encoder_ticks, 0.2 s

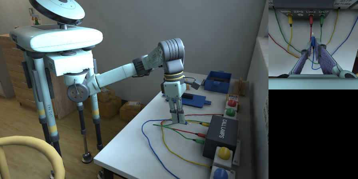R joints -59 108 68 86 83 105 -52, 769 140 94, 19 7 -98, 37 -93 0, 11. Torso joints 430. Base. Camera 1113 -359 466, -70 59 -40, 64 77 -1
1375,3272,2823,3023,2989,3242,1460,11,430,0,0,2048

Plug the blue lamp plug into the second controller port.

1344,3253,2835,3005,3011,3226,1520,0,430,0,0,2048
